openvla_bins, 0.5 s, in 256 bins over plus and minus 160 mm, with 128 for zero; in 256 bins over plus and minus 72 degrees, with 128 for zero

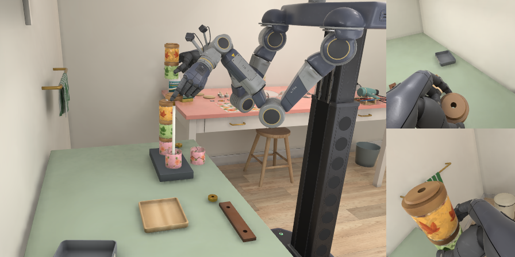R -87 -243 1374, -69 67 -26, -56 -28 78, 51, tips 16 13 125, 24 79 126, 7 79 125, -10 43 56, -22 42 51. L -61 -112 1115, -64 71 31, 10 -32 94, 36, tips 15 -12 124, 15 -80 125, 7 -45 63, -10 -43 56, -22 -42 51. Base. Camera 1344, 3 -95 -32

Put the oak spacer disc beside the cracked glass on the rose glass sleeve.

128 128 128 128 128 128 95 128 128 128 128 128 128 128 128 128 128 128 128 128 128 128 127 165 140 128 128 128 55 128 128 128 128 128 128 128 128 128 128 128 128 128 128 128 128 128 128
